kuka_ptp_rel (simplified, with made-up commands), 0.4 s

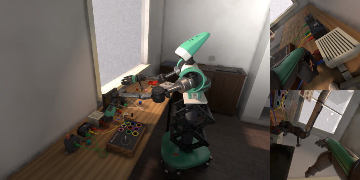R joints 63 5 -57 85 36 -15 -57, 609 218 277, 91 40 -14, -33 88 35, 96, tips 15 -12 123, 21 106 124, 4 106 125, -13 107 122, -28 104 102. L joints 82 39 -74 47 46 -79 94, 667 449 39, 8 -13 -99, -17 -98 12, 0, tips 17 -37 107, 19 -53 109, 7 -45 66, -10 -42 58, -21 -40 53. Torso joints 212. Base. Camera 244 1346 746, 20 -89 -41, -97 -22 0

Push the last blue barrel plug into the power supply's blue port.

R: PTP_REL {A1 0.07, A2 0.05, A3 -0.06, A4 -0.07, A5 0.12, A6 0.09, A7 -0.01}
L: PTP_REL {A1 0.25, A2 -1.00, A3 0.02, A4 -1.53, A5 -0.10, A6 0.29, A7 -0.44}
L: GRIP(0.5)
L: SET_thumb({thumb_x 0.8, thumb_y -3.3, thumb_z -1.7})
L: SET_index({index_x 1.1, index_y 2.9, index_z -2.7})
L: SET_middle({middle_x 0.0, middle_y 0.1, middle_z -1.5})
L: SET_ring({ring_x 0.1, ring_y -0.9, ring_z -0.8})
